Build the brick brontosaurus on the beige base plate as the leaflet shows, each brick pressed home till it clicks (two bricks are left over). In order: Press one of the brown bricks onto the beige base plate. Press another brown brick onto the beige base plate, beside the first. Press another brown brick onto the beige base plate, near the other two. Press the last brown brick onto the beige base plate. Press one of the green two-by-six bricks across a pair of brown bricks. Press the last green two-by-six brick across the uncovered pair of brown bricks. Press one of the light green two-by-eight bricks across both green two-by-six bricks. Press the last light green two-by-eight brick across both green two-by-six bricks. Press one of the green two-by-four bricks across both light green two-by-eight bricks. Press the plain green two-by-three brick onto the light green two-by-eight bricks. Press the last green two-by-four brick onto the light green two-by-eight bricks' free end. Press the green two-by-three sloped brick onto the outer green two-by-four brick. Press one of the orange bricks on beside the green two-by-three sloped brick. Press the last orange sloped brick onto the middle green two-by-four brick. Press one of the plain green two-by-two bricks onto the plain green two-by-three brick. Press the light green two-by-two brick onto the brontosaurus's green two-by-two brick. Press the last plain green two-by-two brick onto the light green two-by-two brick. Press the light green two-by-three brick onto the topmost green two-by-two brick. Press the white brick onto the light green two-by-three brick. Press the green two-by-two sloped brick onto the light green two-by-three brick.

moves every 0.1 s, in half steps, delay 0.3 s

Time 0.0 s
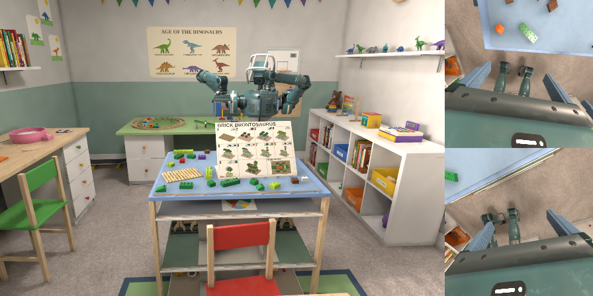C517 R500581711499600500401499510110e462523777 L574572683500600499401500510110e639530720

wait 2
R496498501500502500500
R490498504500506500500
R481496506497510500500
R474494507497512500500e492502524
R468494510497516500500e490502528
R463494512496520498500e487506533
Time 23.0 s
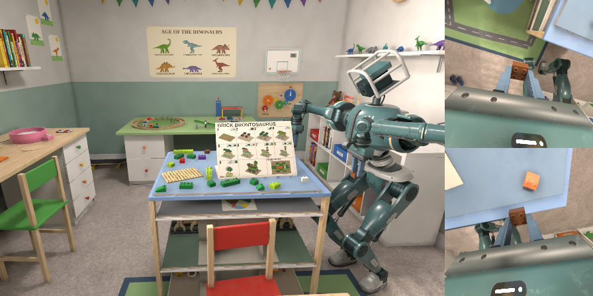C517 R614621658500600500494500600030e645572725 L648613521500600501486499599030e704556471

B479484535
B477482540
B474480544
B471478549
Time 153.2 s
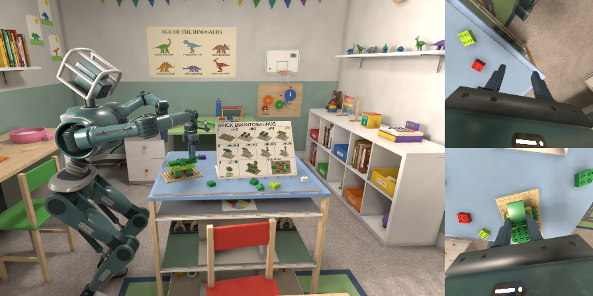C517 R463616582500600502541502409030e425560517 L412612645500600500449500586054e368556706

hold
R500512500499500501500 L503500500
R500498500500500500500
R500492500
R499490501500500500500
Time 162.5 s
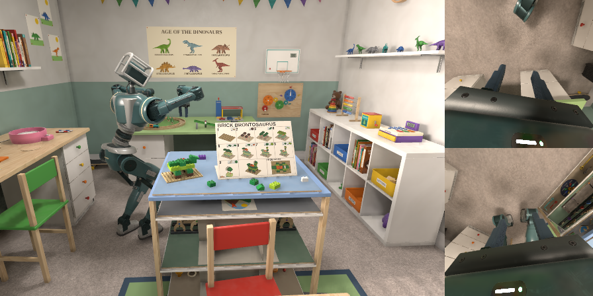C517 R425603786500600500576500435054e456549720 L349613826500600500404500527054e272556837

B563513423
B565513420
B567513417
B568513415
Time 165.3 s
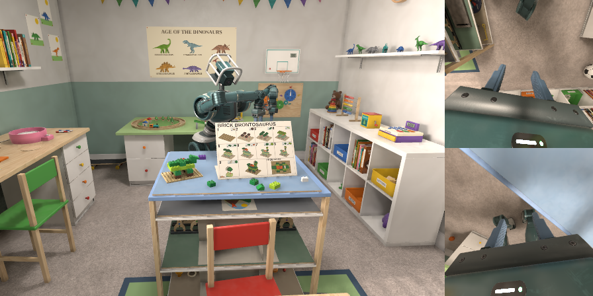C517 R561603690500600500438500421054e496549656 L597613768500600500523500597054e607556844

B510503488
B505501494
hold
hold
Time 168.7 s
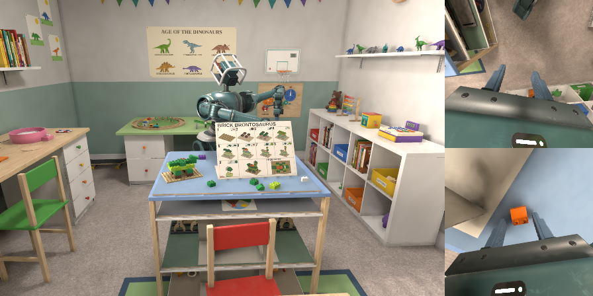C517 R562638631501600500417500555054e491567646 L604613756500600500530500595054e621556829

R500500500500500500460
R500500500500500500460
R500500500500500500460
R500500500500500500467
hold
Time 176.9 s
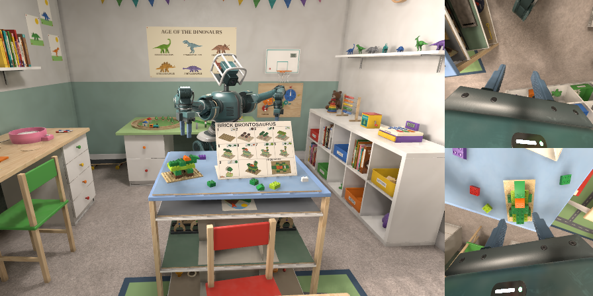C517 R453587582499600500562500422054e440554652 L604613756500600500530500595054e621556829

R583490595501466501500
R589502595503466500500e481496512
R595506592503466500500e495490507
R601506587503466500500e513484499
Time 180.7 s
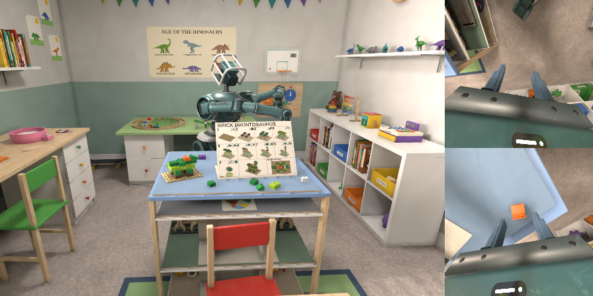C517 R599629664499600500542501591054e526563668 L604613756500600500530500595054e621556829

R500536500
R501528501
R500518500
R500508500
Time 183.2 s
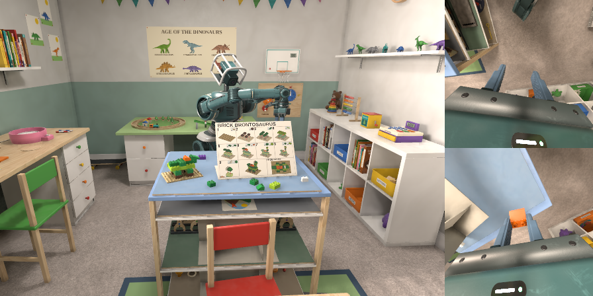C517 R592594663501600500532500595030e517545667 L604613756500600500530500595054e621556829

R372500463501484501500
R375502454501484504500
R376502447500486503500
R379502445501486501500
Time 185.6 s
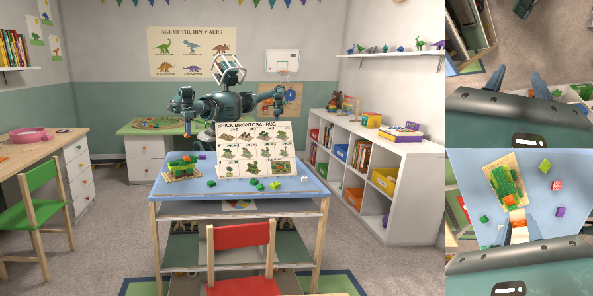C517 R452590586502600502469499595030e434559654 L604613756500600500530500595054e621556830

R492594488497490500500
R500564497497494500500
R500534500
hold
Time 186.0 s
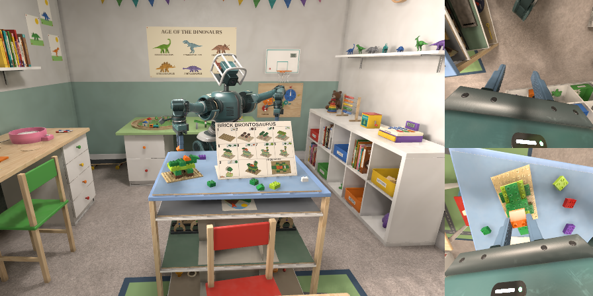C517 R444606578501600502461499592030e440563650 L604613756500600500530500595054e621556830

R500502500
hold
hold
R501502499
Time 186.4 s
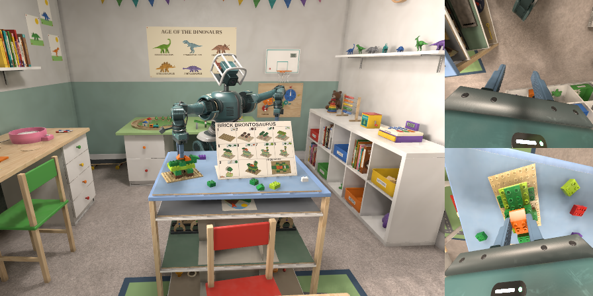C517 R444615577501600500459500591030e437566651 L604613756500600500530500595054e621556829

R503504497501500501500
hold
hold
hold
R503500503
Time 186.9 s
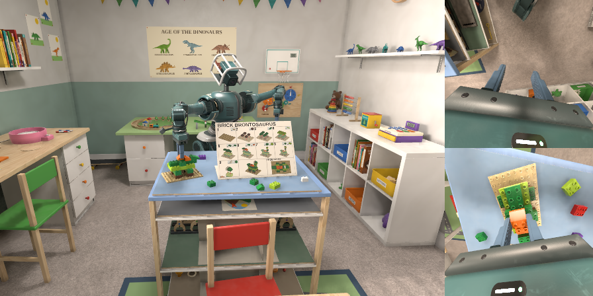C517 R444616577500600501459499591030e438566651 L604613756500600500530500595054e621556829

R505500506499498499500
R505502506
R503506503
R503508500
R500508500
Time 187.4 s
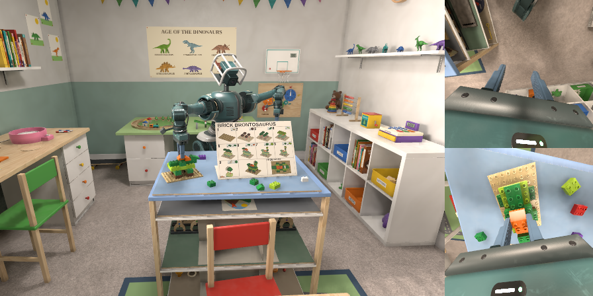C517 R445616577500600500458500591030e437566651 L604613756500600500530500595054e621556829

R500508500
R500510500
R500514500
R500522500
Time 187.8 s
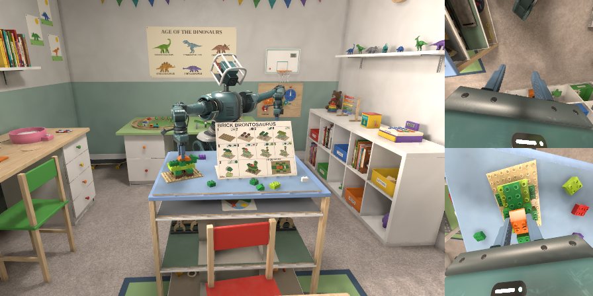C517 R445617578501600500458500591030e436567651 L604613756500600500530500595054e621556829

R500526500
R500524500
R500526500
hold
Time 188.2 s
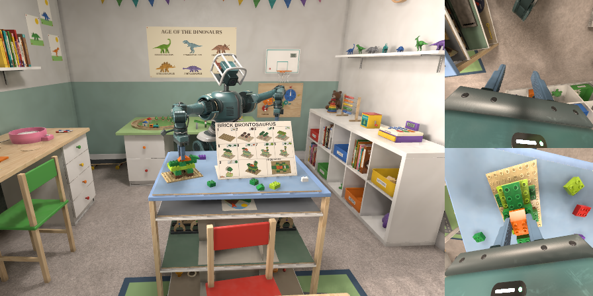C517 R445618578500600499458501591031e436567652 L604613756500600500530500595054e621556829

hold
R499514499
R497504500500500500511
R497500500
hold
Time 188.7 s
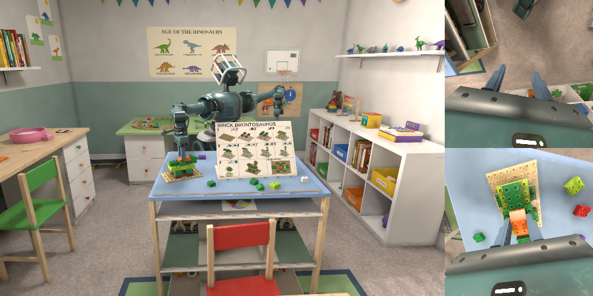C517 R445618578500600499458501591030e436568651 L604613757500600500530500595054e621556829

hold
R500492500
R500458500500494500500
R500416500500486500500
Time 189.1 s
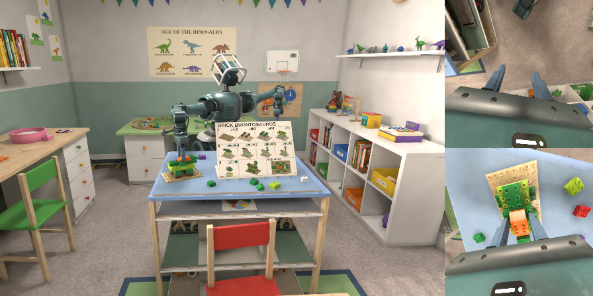C517 R445618578500600499458501591041e435568652 L604613756500600500530500595054e621556830

R500386500500476500500
R501376504500466500513e537442496
R516382526499460501500
R533394551500460503500
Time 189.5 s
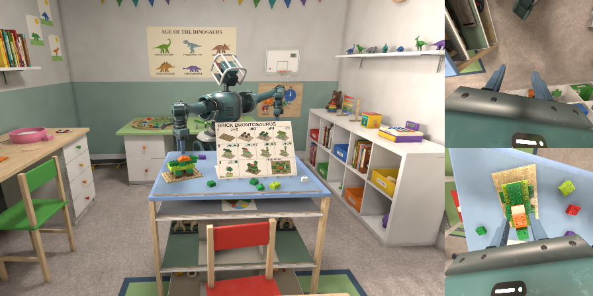C517 R445607578501600500452501588041e437565651 L604613756500600500530500595054e621556829

R545426567500464503500
R554452575501466501500e455500525
R558470585501466501500e452492530
R566478597501464501500e455484533
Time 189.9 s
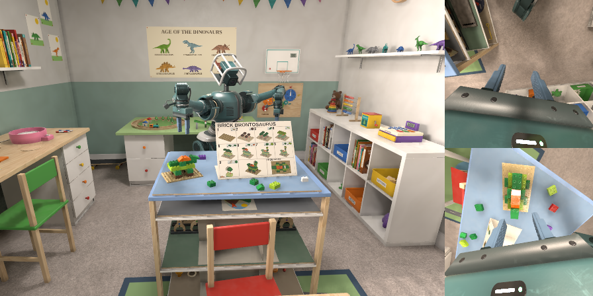C517 R450583584501600499429501571054e438555653 L604613756500600500530500595054e621556829

R573486604503462500500e463490528
R578494607503460500500e473494521
R578500607503460500500e485494513
R580502606503460500500e496498504
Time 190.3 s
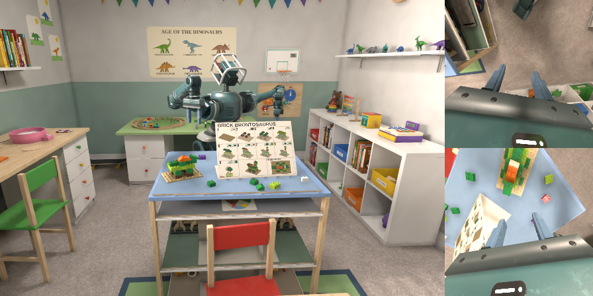C517 R464576603500600499413501550054e429554659 L604613756500600500530500595054e621556829

R581504607503460500500e507502493
R583506606503460500500e519502485
R583506606503460500500e528488486
R581506607503458500500
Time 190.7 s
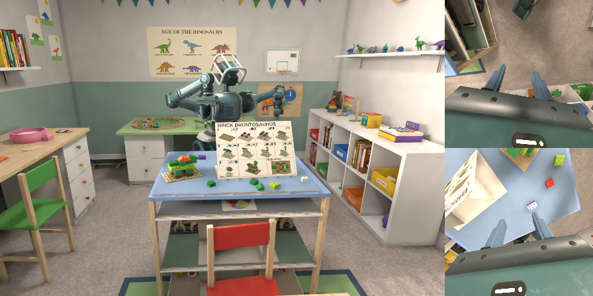C517 R481575624500600499402500522054e425553662 L604613756500600500530500595054e621556829

R581506607503458500500
R581506607503460500500
R576508601503462500500e551446497
R568510590504466499500e552448501
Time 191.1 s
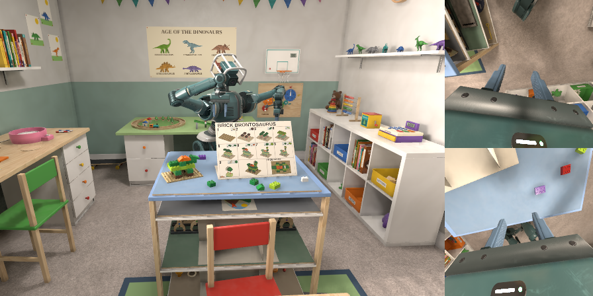C517 R498575647500600499400500492054e430550659 L604613756500600500530500595054e621556829

R548508565504476499500
R524506532501488499500
R507504510501496499500
R501502501
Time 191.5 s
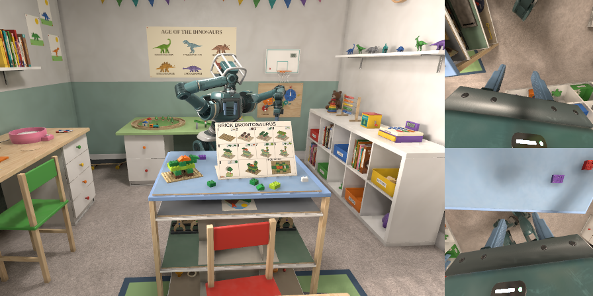C517 R513576666500600499406500467054e441539659 L604613756500600500530500595054e621556829

hold
B501501503
B505505513
B512511526
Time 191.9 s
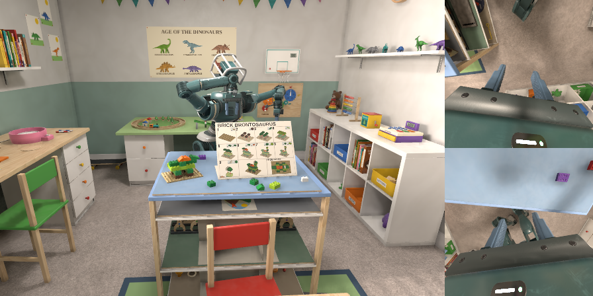C517 R515576668500600500407500464054e443537659 L604613756500600500530500595054e621556829

B519518540
B524523552
B527527563
B530531570
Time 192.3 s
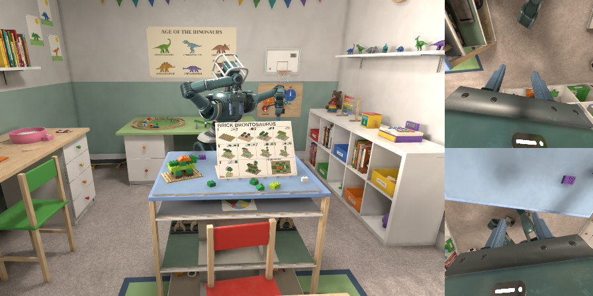C517 R525576669501600500409501459054e450537656 L609612761500600500525500597054e622556834

B532533574
B533534576
B532533576
B531532572
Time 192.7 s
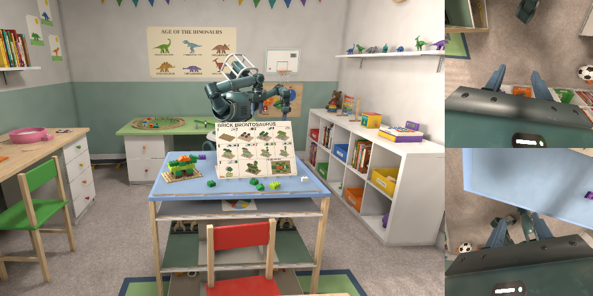C517 R560576676500600500418500442054e487537649 L626613782500600500506500600054e625556854

B529529565
B525525556
B520520546
B514514534
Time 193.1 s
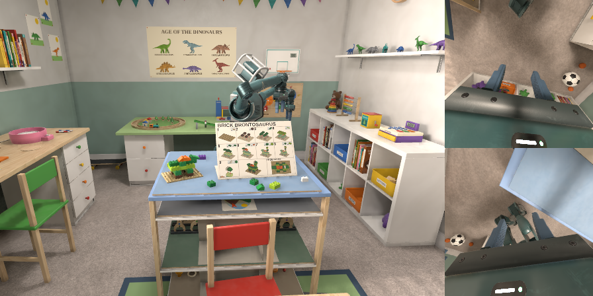C517 R599576692500600500433500426054e534537650 L640613810500600500485500599054e623556881

B508508520
hold
hold
hold
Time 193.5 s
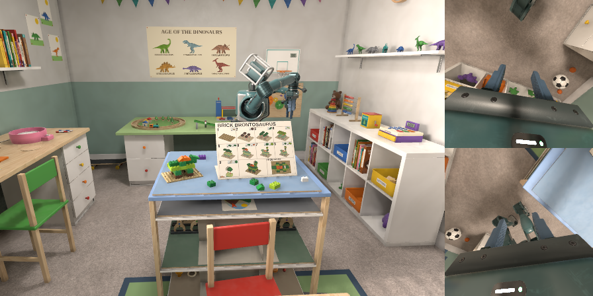C517 R619576705500600500442500418054e563537656 L645613827500600500472500596054e619556897

hold
hold
B500500499
B502501497
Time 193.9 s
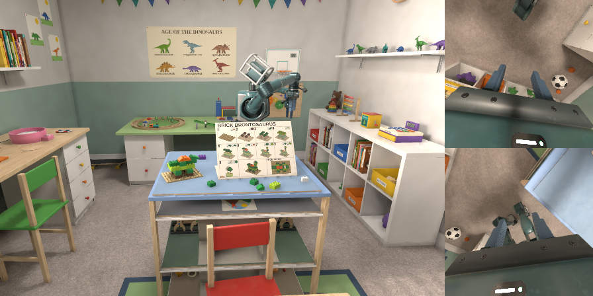C517 R619576705500600500443500418054e565537657 L644613828500600500472500596054e618556898

B506503493
B510505489
B514507484
B517509480
B521511476
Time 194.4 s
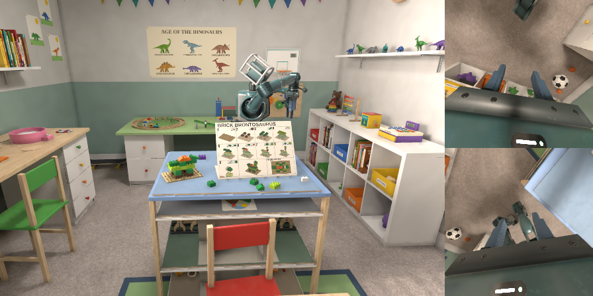C517 R620576705500600500442500419054e565537657 L646613827500600500473500596054e620556898

B524512472
B528513468
B531514464
B534516460
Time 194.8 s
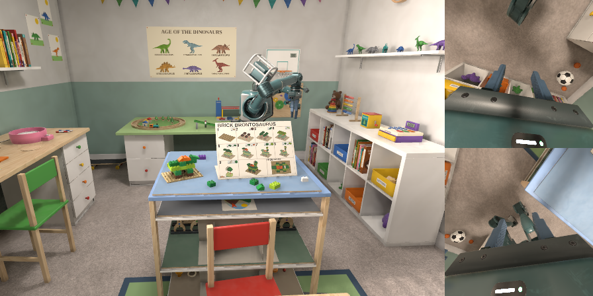C517 R623576703500600500437500422054e565537659 L656613824500600500478500598054e634556896

B537518456
B541519452
B544520449
B546521446
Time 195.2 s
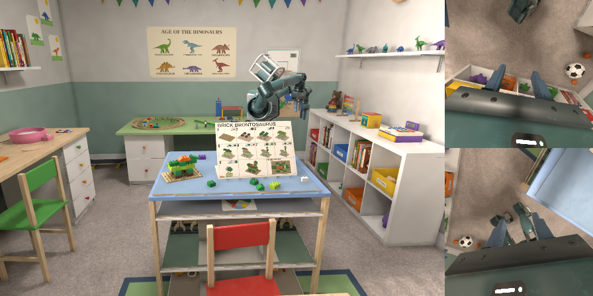C517 R628576699500600500430500429054e566537661 L674613816500600500489500599054e659556890

B549523443
B552524439
B555525436
B557525434
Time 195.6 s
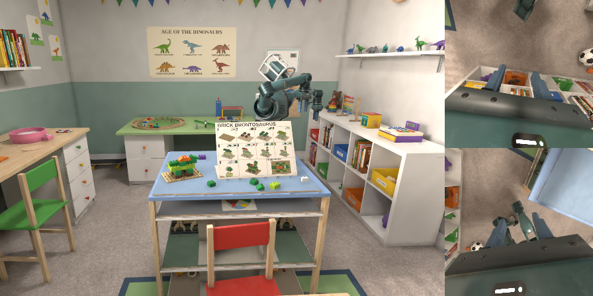C517 R635576693500600500420500440054e568537664 L697613801500600500504500600054e694556876

B559526432
B561527429
B563528427
B565528426
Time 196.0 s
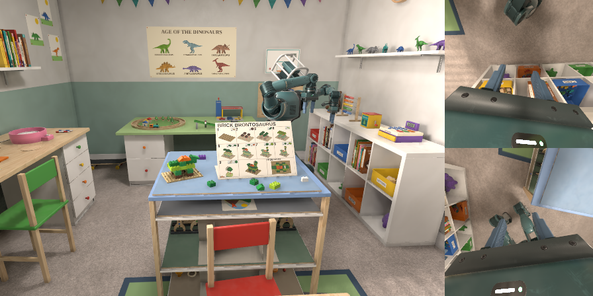C517 R641576684501600500410500456054e570537668 L723613779500600500522500598054e734556853

B566529424
B567529422
B569530420
B570530419
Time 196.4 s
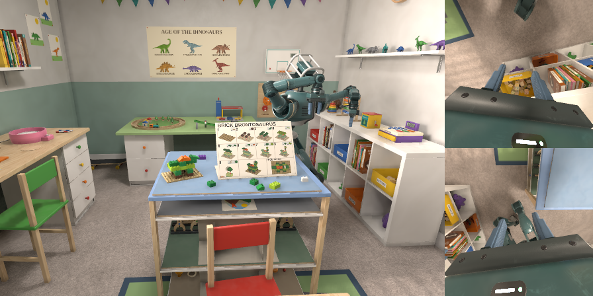C517 R647576672500600500403500476054e574537672 L747613748500600500542500591054e773556818

B570530419
B571530419
B571531418
B571531417
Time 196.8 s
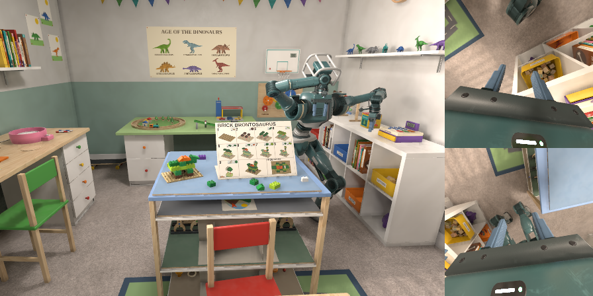C517 R650576658500600500400500500054e579537675 L765613708500600500562500578054e807556770

B571531417
B572531418
B571530419
B570530420
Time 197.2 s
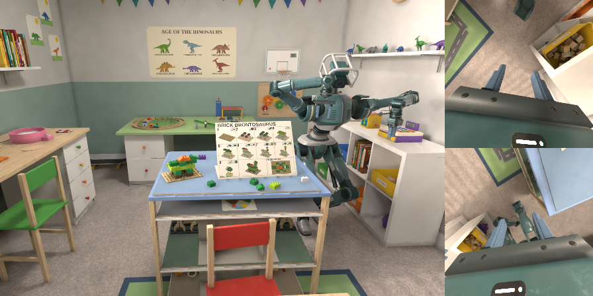C517 R650576644500600500403500524054e585537677 L773613664500600500579500561054e829556714

B569530420
B568530421
B567529423
B565528424
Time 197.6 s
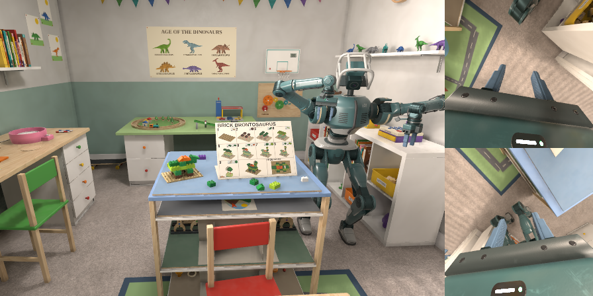C517 R646576629500600500411500546054e591537677 L770613620500600500592500540054e837556655

B564528426
B562527428
B560527431
B558526433
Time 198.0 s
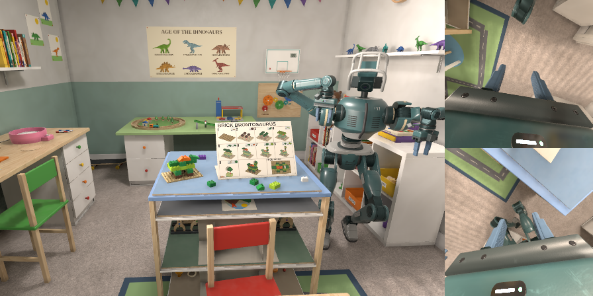C517 R639576617500600500424500566054e597537676 L758613579500600500598500518054e831556598

B556525435
B553524438
B550523441
B547522445
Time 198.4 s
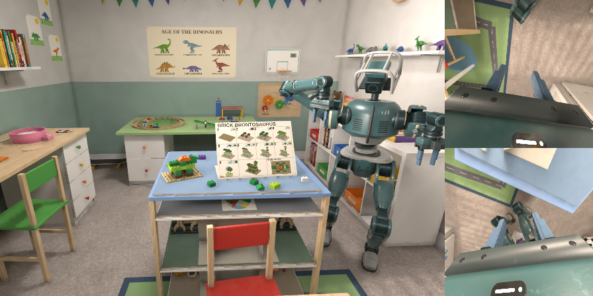C517 R631576607500600500440500580054e601537674 L739613546500600500600500497054e815556549

B545521448
B542520451
B539518454
B536517458
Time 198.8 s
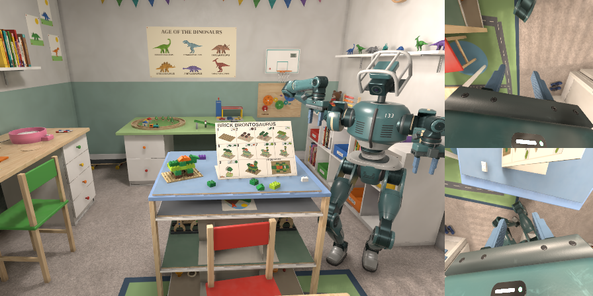C517 R622576601500600500455500589054e605537672 L718613521500600500598500480054e793556512

B533515462
B529514466
B525512470
B522511474
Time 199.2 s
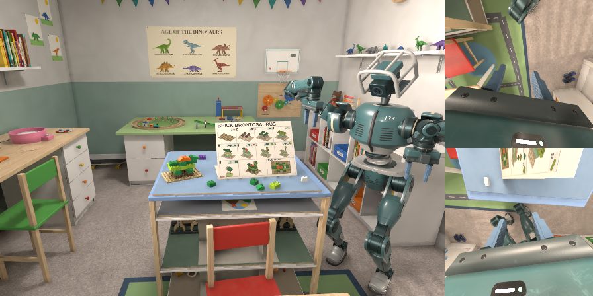C517 R615576597500600500467500595054e608537669 L699613505500600500594500466054e772556485

B519509478
B515508482
B511506486
B507504491
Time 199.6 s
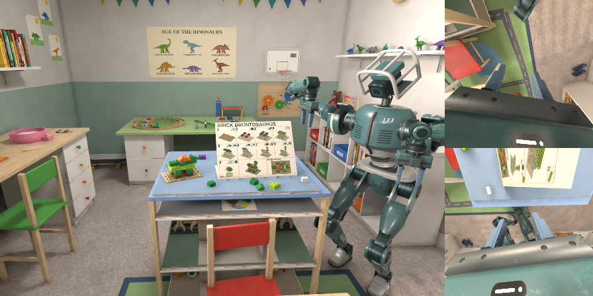C517 R609576595500600500476500597054e609537668 L685613495500600500591500458054e755556469

B504502495
hold
hold
hold
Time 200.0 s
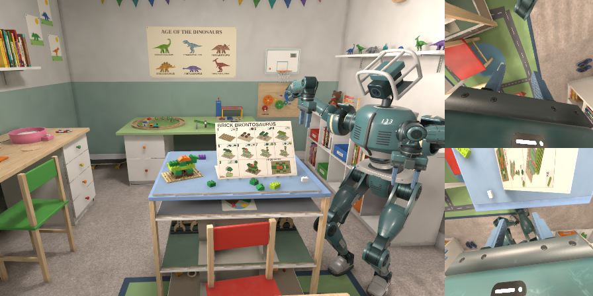C517 R607576594500600500480500598054e610537667 L678613491500600500589500454054e747556462

B500501498
B501503491
B501506482
B501509473
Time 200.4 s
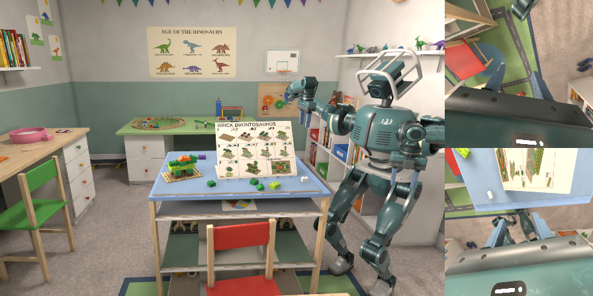C517 R607576594500600500481500598054e610537667 L678613491500600500589500454054e747556462

B501512464
B502515455
B503518447
B503521440
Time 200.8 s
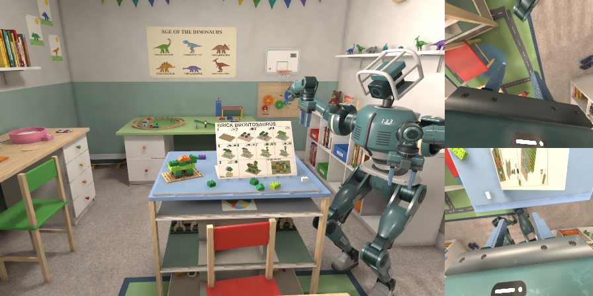C517 R608576597500600500485500599054e615537670 L674613491500600500586500450054e742556458

B503523434
B503524429
B504525425
B504527421
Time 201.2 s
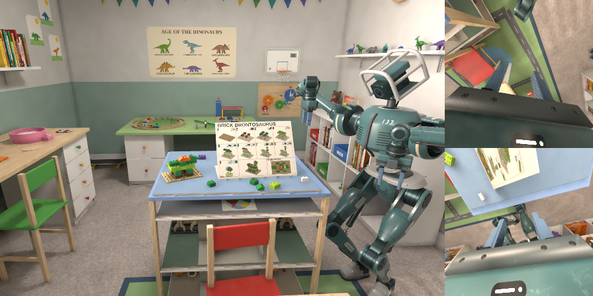C517 R614576606500600500500500600054e631537676 L663613491500600500578500437054e725556448

B504528418
B504528416
B505528417
B505528418
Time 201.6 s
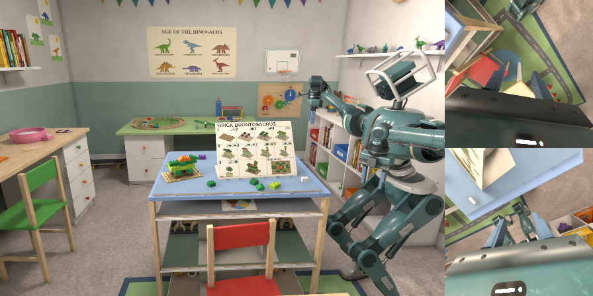C517 R624576616500600500522501597054e656537681 L647613493500600500562500422054e698556438

B505527420
B504526422
B503524427
B503523432
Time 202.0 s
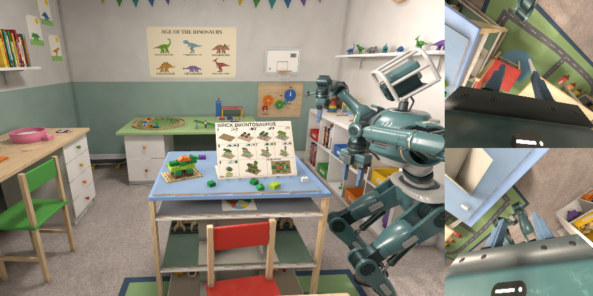C517 R638576625500600500545501589054e685537680 L630613500500600500541500409054e666556434

B503521438
B503519445
B502516452
B502513461
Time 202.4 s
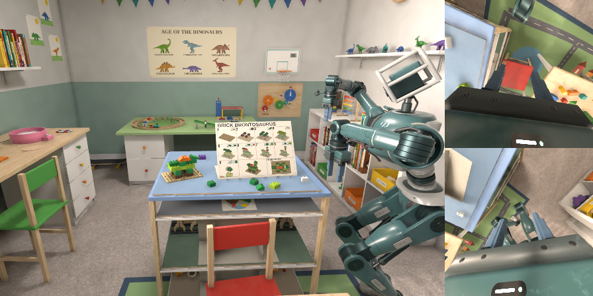C517 R652576630499600500564501577054e710537674 L617613510500600500520500402054e637556438

B501510470
B501507479
B500504488
hold
